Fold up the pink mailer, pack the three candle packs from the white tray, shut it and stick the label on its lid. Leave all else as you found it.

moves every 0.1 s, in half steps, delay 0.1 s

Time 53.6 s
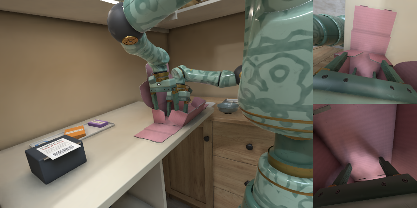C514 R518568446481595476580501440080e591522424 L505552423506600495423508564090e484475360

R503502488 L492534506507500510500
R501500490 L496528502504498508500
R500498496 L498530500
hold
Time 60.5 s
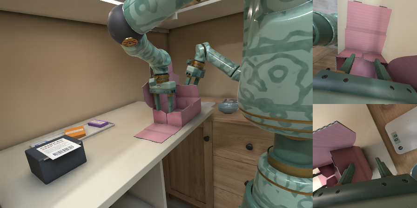C514 R541541478464592514569516570062e610527432 L503554425500600500423500564057e484476360

R473524473496482506500
R477534471486494509500
R487524481
R496510494494502502500
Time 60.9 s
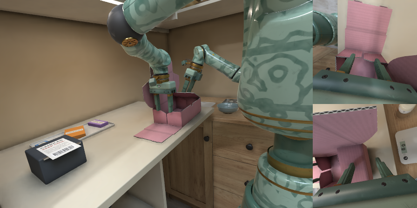C514 R536545472460591511556515582062e609528427 L503554425500600500423500564057e484476360

hold
R498502498
R498504498
R494516492492502506500
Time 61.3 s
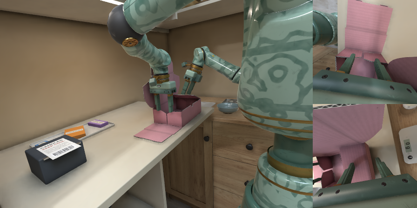C514 R536546472459591509556517581062e609528426 L504554426500600501423500563057e484476360

R491528486485502511505e480502459
R491536486482500509500e478500459
R491538486488500507500e489500473
R492534490508502494500e503504482
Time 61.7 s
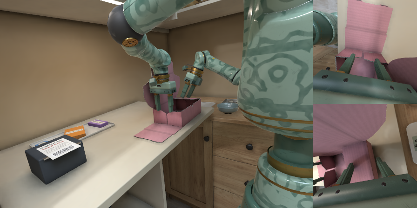C514 R534550470454589502555527579067e606528420 L504554426500600501423500563057e484476360

R496530494525502481493e507504486
R500528500529500480500e513504489
R504530506525500487490e513504487
R507532510518500491500e509504490
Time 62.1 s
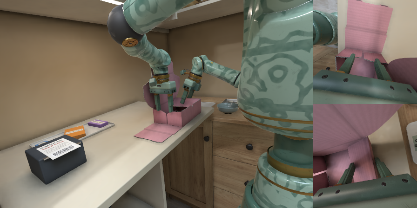C514 R533558469462591516557509582050e608529416 L504554425501600501423500563057e484476360

R507532512510500493489e512504499
R507530512506502496500e512502505
R509526512502500496488e506500504
R509516514498500494500e499498510
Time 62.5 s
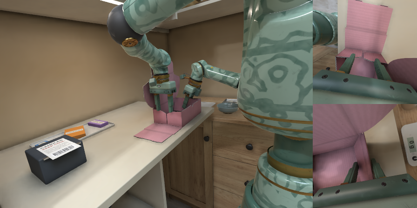C514 R535563470466591523557501582039e610530416 L504554425500600501423500563057e484476359

R509510518498502494488e497498518
R509508524500502494500e499500516
R509508524502500496490
R507508518504500496490
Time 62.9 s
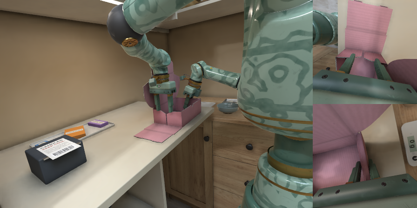C514 R535564472468592520557502582021e609529419 L504554425501600501423500563057e484476359

R505506512504502496491
R503506510504502496491
R502506508504502496493
R500506504502500498496
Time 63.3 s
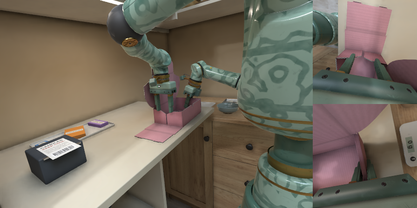C514 R536564473468593520557502582010e609529419 L504554425500600501423500563057e484476359

hold
hold
R498518504
R498530502
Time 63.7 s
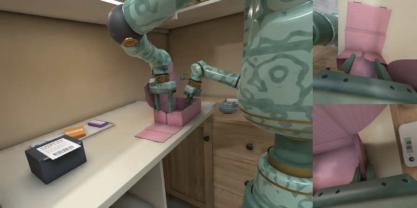C514 R536564473469593521557500582009e609529420 L504554425500600501423500563057e484476359

R498542500500502498506
R498550500
R498546500
R498534500
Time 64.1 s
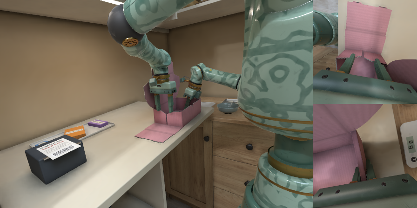C514 R536568473470593521557500582010e609529419 L504554425500600501423500563057e484476360

R496532502
hold
hold
R496524502 L500504498498500500500
R496518502500500502500 L500484500
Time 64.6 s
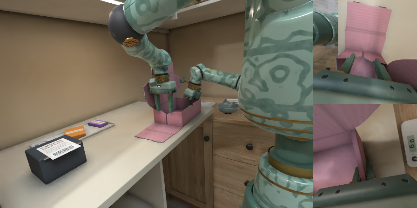C514 R536568473471593520557500582009e608529419 L504554425500600501423500563057e484476360

R496510502 L498468502
R498504502 L492460500500500500484
R498500502500506500500 L475474479
R500498502502514500500 L454488458500500500471
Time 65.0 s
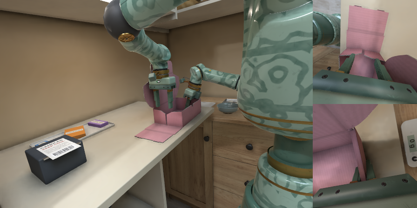C514 R536568473471594520557500582009e609530419 L503548425500600500423500563045e482472359

R502496500502518502500 L429498452504504498500
R504498500502520502500 L408506457508508494493
R504500500500520500500e500498498 L382518470515516489500
R504500500500520500500 L365528483523524485492
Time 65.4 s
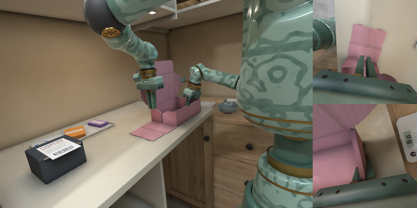C514 R537568474473593524566500575009e607529416 L488547415502600503424499566008e476472345

R504500502500520500500e500500498 L370538495531526482500
R502500500502518500500e502500502 L388548500539522482500
R502504500502516500500 L428562500545510482500
R504506498500512500500e502500504 L468568500543500482500
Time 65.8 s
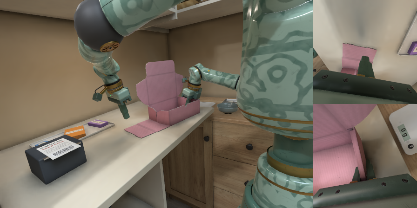C514 R537568474477593528577500564009e608529417 L461555413518595524437493577000e476481336

R502506498500508500500 L490546501528496491500
L498518502
hold
hold
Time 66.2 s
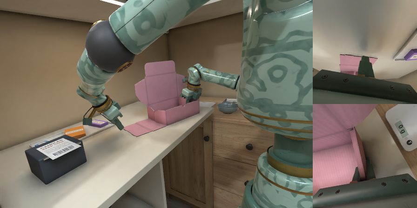C514 R538568473480594528581500559009e608529418 L456564412525587543436482574000e480490333

hold
hold
L504500502
L506498500
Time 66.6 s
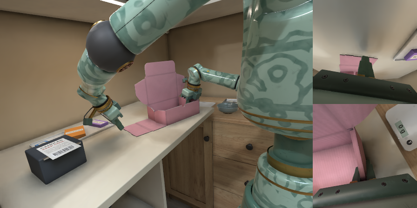C514 R538568473480594528581500559009e608529418 L456564412525587543436482574000e480490333

hold
L500500500
hold
hold
